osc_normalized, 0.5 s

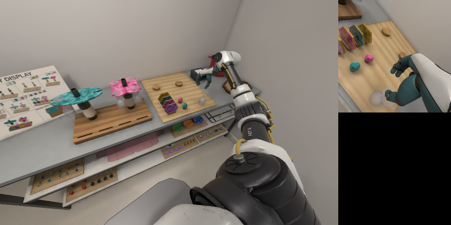R 487 -615 181, 0 0 -100, 98 18 0, 40, tips 15 19 124, 24 74 125, 6 74 125, -10 40 66, -22 39 59. Base. Head -35 45. Camera 83 -53 622, 54 -40 -74, -57 -82 3

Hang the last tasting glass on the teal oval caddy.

[-0.053, -0.165, -0.037, 0.010, 0.000, -0.012, 0.17, 0.000, 0.000, 0.000, 0.000, 0.000, 0.000, 0.000, 0.000, 0.000, 0.000, 0.000, 0.000, 0.000, 0.000, 0.000, 0.000, 0.000, 0.000, 0.000, 0.000]
